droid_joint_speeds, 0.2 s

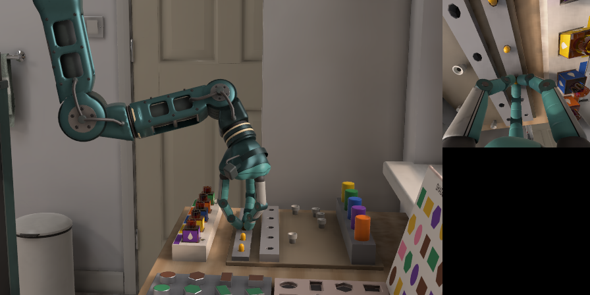R joints -11 1 102 -33 -80 -125, 431 10 33, 0 0 -100, -71 70 0, 5, tips 0 -11 153, 9 5 152, -10 6 152. Torso joints 704. Base. Camera 471 -1232 422, -7 98 -19, 100 7 0

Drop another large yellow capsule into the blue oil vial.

[-0.01, -0.01, 0.28, 0.02, -0.23, -0.13, 1.00, 0.000, 0.000, 0.000, 0.000, 0.000, 0.000, 0.000, 0.000, 0.000, 0.000, 0.000, 0.000, 0.00]
